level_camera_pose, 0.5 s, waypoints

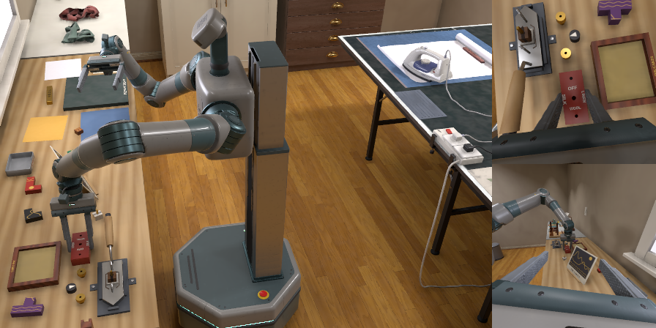R -548 934 1791, -5 23 -97, -99 11 8, 128. L -511 1195 1218, 6 96 -29, -98 0 -21, 54. Base. Camera 2016, 0 58 81, 100 -1 0
R363733698495523403401511508128 L372799554506596471402500479054 B500500500

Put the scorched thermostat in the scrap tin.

L372798554506596471402500479070
